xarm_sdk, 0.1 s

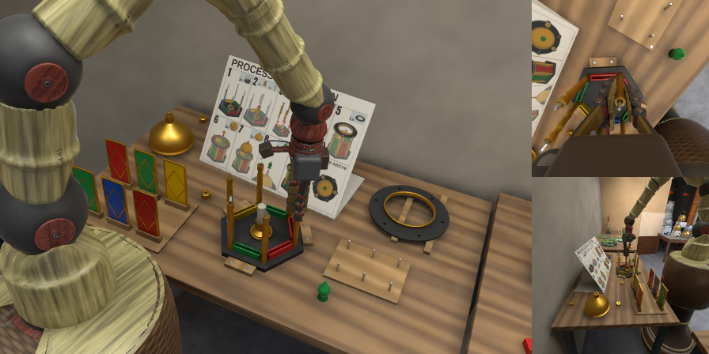R 504 -160 131, 0 2 -100, -77 -64 -1, 13. Base. Camera -234 -559 929, 64 42 -65, 58 -81 4
arm.set_servo_cartesian([503.8, -159.7, 130.5, -179.6, 0.9, -50.3])
arm.set_gripper_position(85)
base.move(0.0, 0.0, 0.0)

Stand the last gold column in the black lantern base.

arm.set_servo_cartesian([502.7, -159.8, 130.9, -179.6, 0.8, -50.3])
arm.set_gripper_position(209)
base.move(0.0, 0.1, 0.0)
